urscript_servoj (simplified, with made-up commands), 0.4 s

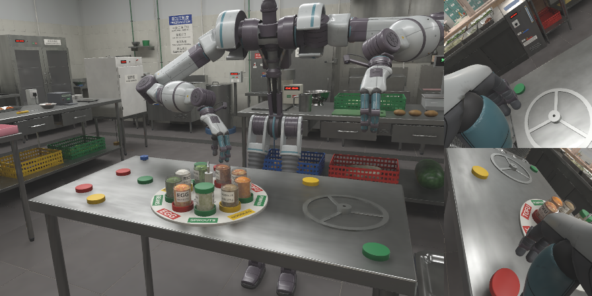R joints 38 58 -59 134 33 -57 26, 428 -107 63, 1 0 -100, 70 71 0, 82, tips 21 7 153, 30 109 154, 5 109 154. L joints 72 87 -69 123 57 -53 47, 577 440 248, 1 0 -100, -100 -1 -1, 75, tips 21 -10 153, 30 -106 155, 6 -106 155. Torso joints 539. Base. Camera 1666 423 445, -89 -37 -25, -38 92 -3
right: servoj([0.6617, 1.0065, -1.0348, 2.3404, 0.5724, -0.9880, 0.4493])
right: rq_move(79)
right: set_thumb([0.021, 0.007, 0.153])
right: set_index([0.030, 0.109, 0.154])
right: set_middle([0.005, 0.109, 0.154])
left: servoj([1.2540, 1.5198, -1.1961, 2.1415, 0.9917, -0.9336, 0.8129])
left: rq_move(94)
left: set_thumb([0.021, -0.010, 0.153])
left: set_index([0.030, -0.106, 0.155])
left: set_middle([0.006, -0.106, 0.155])
set_torso([0.539])
set_base([0.000, 0.000, 0.0000])

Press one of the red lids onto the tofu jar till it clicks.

right: servoj([0.6733, 1.0142, -1.0562, 2.3388, 0.5691, -0.9781, 0.4593])
right: set_thumb([0.022, 0.006, 0.153])
left: servoj([1.2548, 1.5203, -1.1954, 2.1430, 0.9910, -0.9351, 0.8136])
left: rq_move(93)
set_base([0.000, 0.000, 0.0002])
